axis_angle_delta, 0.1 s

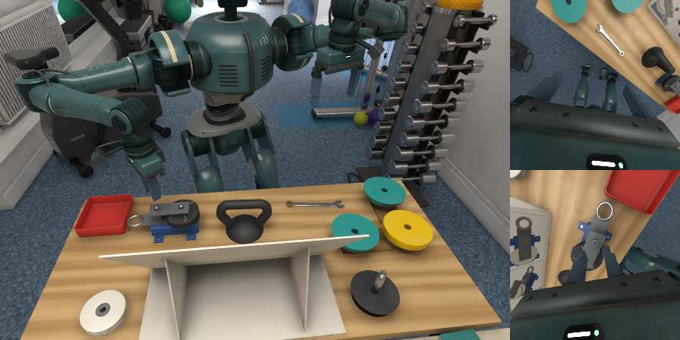R 330 -376 137, 1 0 -100, -98 -19 -1, 30. L 404 103 311, 0 0 -100, 0 -100 0, 110. Base. Camera 935 -423 655, -68 38 -63, 49 87 0

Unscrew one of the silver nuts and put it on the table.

right position: 0.0 -0.2 -0.3; rotation: -0.01 0.00 -1.00 4.4
left position: 0.0 0.0 0.0
base: 0.0 0.0 0.0
